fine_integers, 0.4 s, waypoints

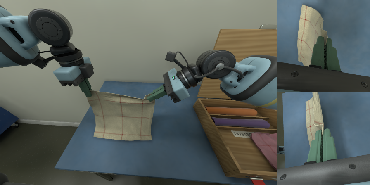R 461 -18 200, -1 75 -67, 100 1 -1, 2. L 457 223 208, -1 -5 -100, 100 1 -1, 2. Base. Head 5 42. Camera 207 7 449, 74 6 -67, 9 -100 0
46105,-1751,20042,-17155,-17241,-7613,190,45682,22332,20772,21912,22124,-672,193,0,0,0,860,7319

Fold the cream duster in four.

51065,-1771,15443,-17014,-17138,-7804,0,50652,22440,16143,21901,22093,-618,0,-32,-21,-2,843,7316
